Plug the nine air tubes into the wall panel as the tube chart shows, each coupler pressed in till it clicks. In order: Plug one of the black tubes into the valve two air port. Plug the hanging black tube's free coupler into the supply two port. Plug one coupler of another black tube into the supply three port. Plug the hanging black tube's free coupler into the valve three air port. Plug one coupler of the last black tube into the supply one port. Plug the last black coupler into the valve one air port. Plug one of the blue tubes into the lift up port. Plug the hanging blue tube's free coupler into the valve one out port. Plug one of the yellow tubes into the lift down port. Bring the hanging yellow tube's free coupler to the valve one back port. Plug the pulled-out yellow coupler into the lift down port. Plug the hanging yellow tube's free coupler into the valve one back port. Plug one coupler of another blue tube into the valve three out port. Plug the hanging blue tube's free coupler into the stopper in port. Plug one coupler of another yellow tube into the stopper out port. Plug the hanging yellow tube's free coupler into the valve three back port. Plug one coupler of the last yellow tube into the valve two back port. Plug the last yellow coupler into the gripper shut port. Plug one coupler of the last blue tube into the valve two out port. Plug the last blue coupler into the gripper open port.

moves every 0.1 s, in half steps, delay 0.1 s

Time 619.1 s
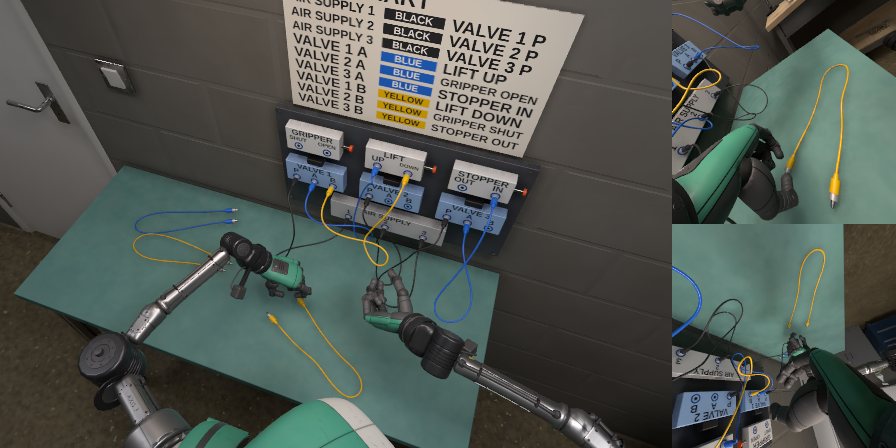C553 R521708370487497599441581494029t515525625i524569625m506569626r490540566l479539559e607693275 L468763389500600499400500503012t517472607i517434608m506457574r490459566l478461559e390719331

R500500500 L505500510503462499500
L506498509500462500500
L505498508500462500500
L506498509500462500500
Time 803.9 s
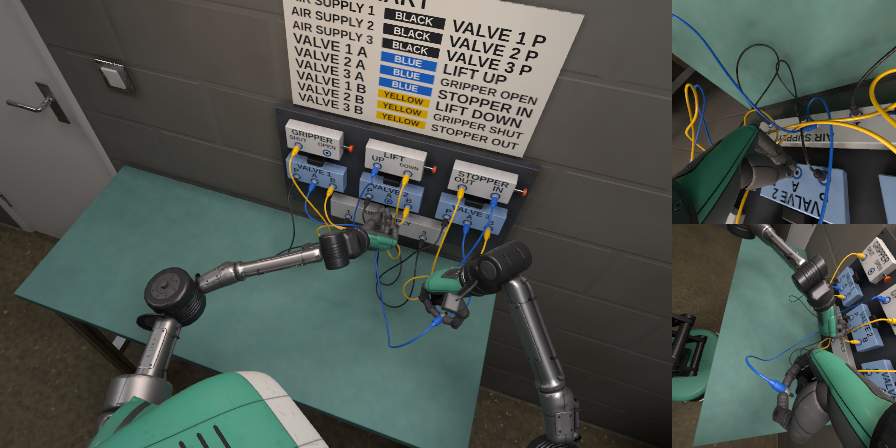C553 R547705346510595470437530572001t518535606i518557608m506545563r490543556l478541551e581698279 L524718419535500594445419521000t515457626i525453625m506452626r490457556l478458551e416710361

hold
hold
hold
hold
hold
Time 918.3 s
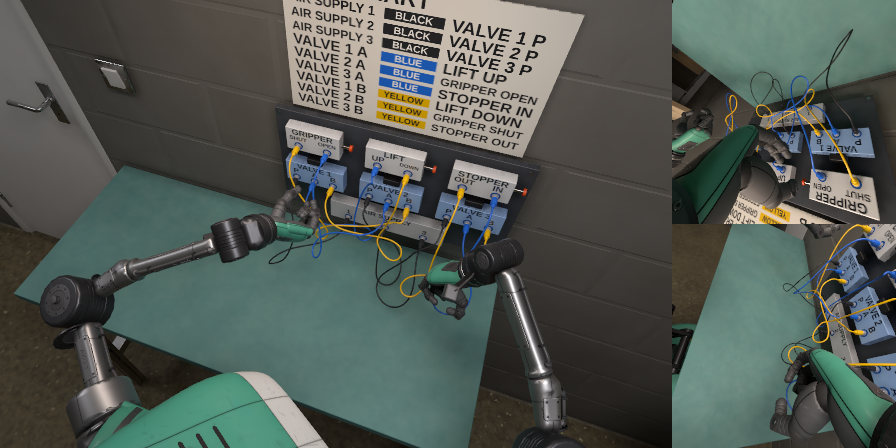C553 R552720359511595471437529572013t517528607i517567607m507544574r490540566l479539559e579702284 L479689403535500594445419520029t515475624i524431625m506431625r490460566l478461559e375697351

L496498473
L499498487
hold
hold
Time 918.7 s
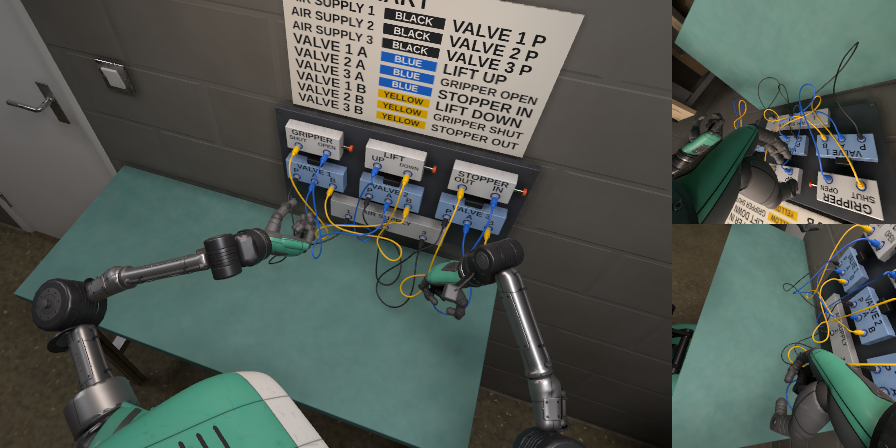C553 R552720359512595471437529572013t517528607i517567607m507544574r490540566l479539559e579702284 L478689397535500594445419521029t515475624i524431625m506431625r490460566l478461559e373696349

hold
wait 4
R513498477 L478506493
R528498454 L454514489
R542496436 L437522490
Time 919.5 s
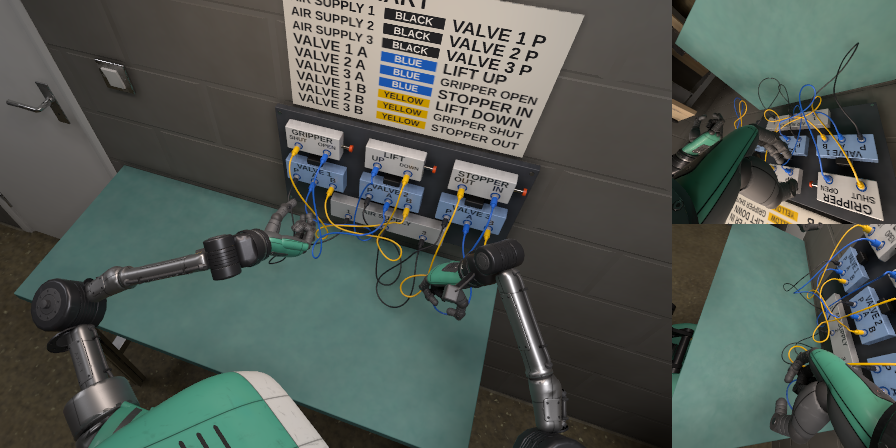C553 R552720358512595471437529572013t517528607i517567607m507544574r490540566l479539559e580702282 L478689396535500594445419521029t515475624i524431625m506431625r490460566l478461559e372697349

R549496432 L428530496
R561498439 L427536510
R572500452 L433538518
R580500461 L446534520
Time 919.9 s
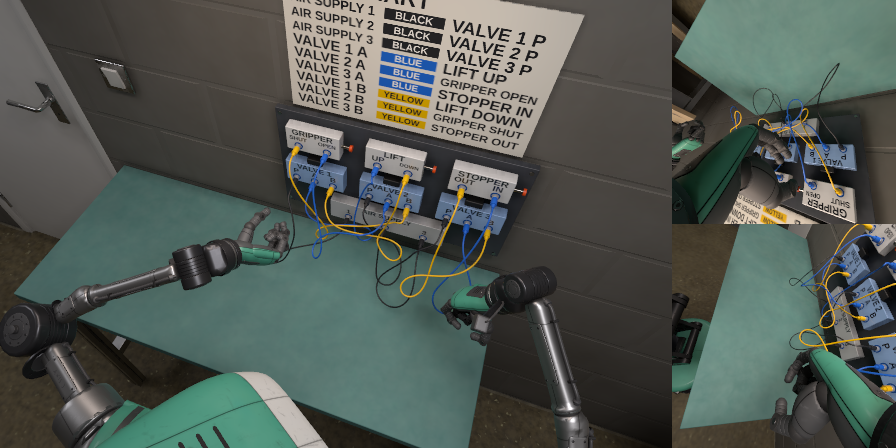C553 R563720344512595472437529572013t517528607i517567607m507544574r490540566l479539559e585704269 L462695396535500594445419521029t515475624i524431625m506431625r490460566l478461559e358702338

R578500468 L461526515
R562500474 L477512509
R544502481
R527500489e502492487
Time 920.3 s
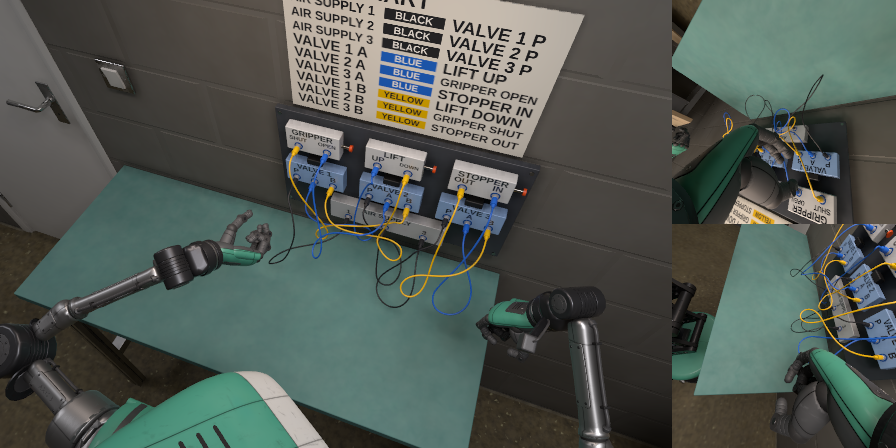C553 R579720336511595471437529572013t517528607i517567607m507544574r490540566l479539559e587705261 L453701399535500594445419521029t515475624i524431625m506431625r490460566l478461559e352704331

R513500494e501490491
Re500498500 L500500500
hold
hold
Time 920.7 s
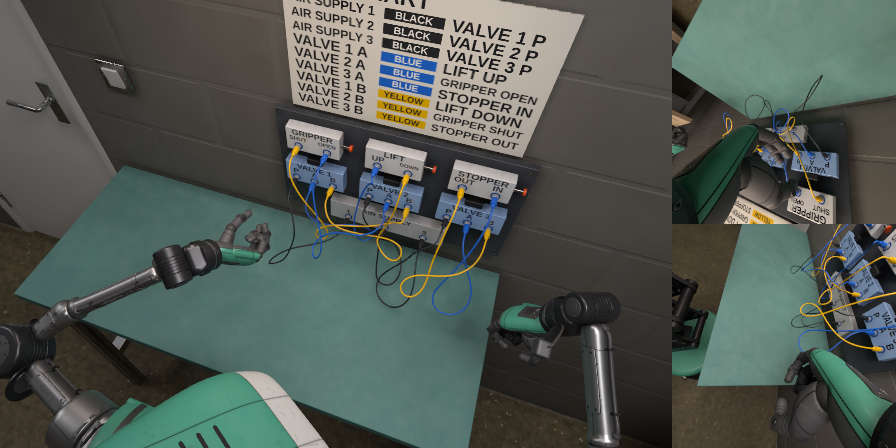C553 R582720335512595471437530572013t517528607i517567607m507544574r490540566l479539559e587704260 L453701399535500594445419521029t515475624i524431625m506431625r490460566l478461559e352704331

hold
hold
hold
hold
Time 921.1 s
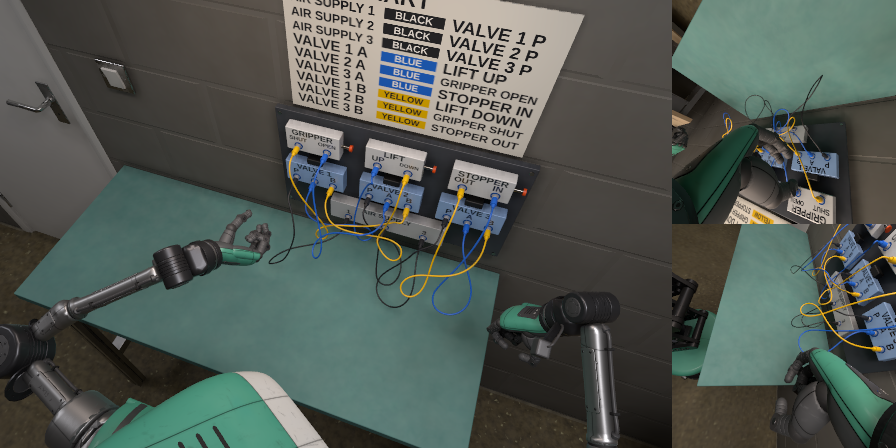C553 R582720335512595471437530572013t517528607i517567607m507544574r490540566l479539559e587704260 L453701399535500594445419521029t515475624i524431625m506431625r490460566l478461559e352704331

hold
hold
hold
hold
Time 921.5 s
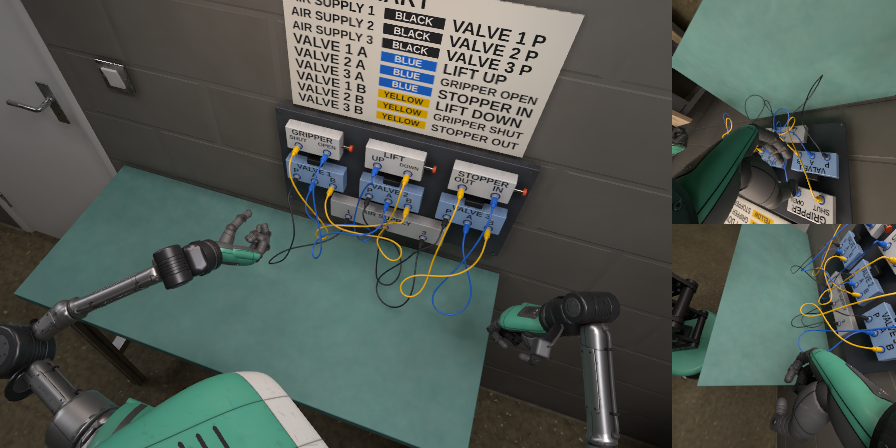C553 R582720335512595471437530572013t517528607i517567607m507544574r490540566l479539559e587704260 L453701399535500594445419521029t515475624i524431625m506431625r490460566l478461559e352704331

done
